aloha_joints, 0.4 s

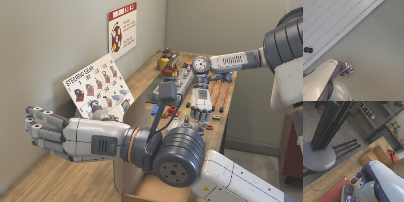R joints 32 50 -51 89 93 -81 -104, 427 -259 110, 8 3 -100, -57 82 -3, 15, tips 15 26 124, 15 68 125, 7 44 74, -10 40 66, -21 39 59. L joints -33 18 49 136 54 -24 75, 400 466 458, 91 -40 3, -40 -91 -9, 96, tips 15 12 123, 21 -106 124, 4 -106 125, -13 -107 122, -28 -104 102. Torso joints 927. Base. Camera -20 886 725, 46 -79 -39, -86 -51 2
[-0.569, 0.321, 0.861, 2.365, 0.943, -0.417, 1.317, 1.00, 0.015, 0.012, 0.123, 0.021, -0.106, 0.124, 0.004, -0.106, 0.125, -0.013, -0.107, 0.122, -0.028, -0.104, 0.102, 0.553, 0.880, -0.886, 1.545, 1.625, -1.411, -1.815, 0.16, 0.015, 0.026, 0.124, 0.015, 0.068, 0.125, 0.007, 0.044, 0.074, -0.010, 0.040, 0.066, -0.021, 0.039, 0.059, 0.927, 0.000, 0.000, 0.000]

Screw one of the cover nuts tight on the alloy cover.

[-0.571, 0.320, 0.862, 2.367, 0.944, -0.416, 1.317, 1.00, 0.015, 0.012, 0.123, 0.021, -0.106, 0.124, 0.004, -0.106, 0.125, -0.013, -0.107, 0.122, -0.028, -0.104, 0.102, 0.690, 0.772, -1.015, 1.468, 1.511, -1.680, -2.171, 0.08, 0.015, 0.032, 0.124, 0.015, 0.061, 0.125, 0.006, 0.044, 0.074, -0.010, 0.040, 0.066, -0.021, 0.039, 0.059, 0.927, 0.000, 0.000, 0.000]
